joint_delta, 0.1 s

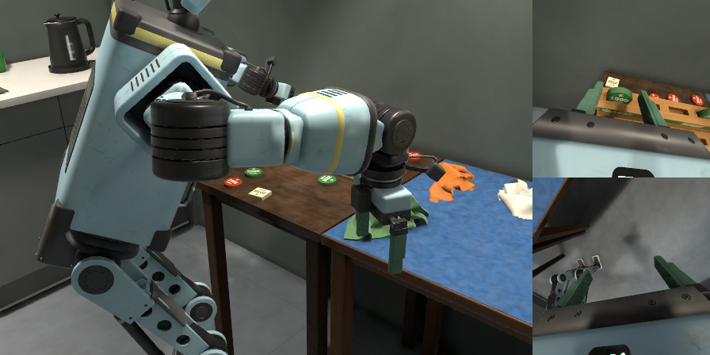R joints 62 106 -41 120 -81 80 -161, 336 -507 957, 0 0 -100, 0 -100 0, 110. L joints 122 79 -121 130 8 -75 -75, 505 454 933, 78 44 -45, 49 -87 0, 62. Torso joints 412. Base. Camera -29 -1198 1442, 23 88 -42, 96 -27 -4

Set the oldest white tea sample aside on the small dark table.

R499497500499498501501500 L550496529402689599365500 B500500500
